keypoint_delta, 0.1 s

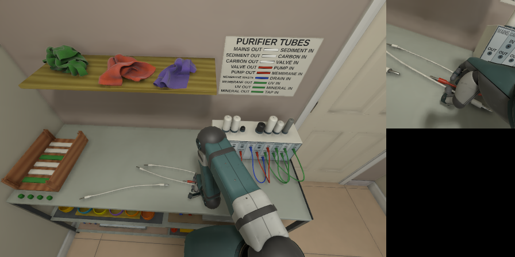R -2 967 434, -44 88 18, 15 -12 98, 10, tips 17 29 106, 17 65 108, 6 43 74. Base. Head 2 48. Camera 1794, 0 74 67, 100 0 0

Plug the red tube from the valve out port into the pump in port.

R492503523504502481504509473t500500500i500500500m500500500 B500500500
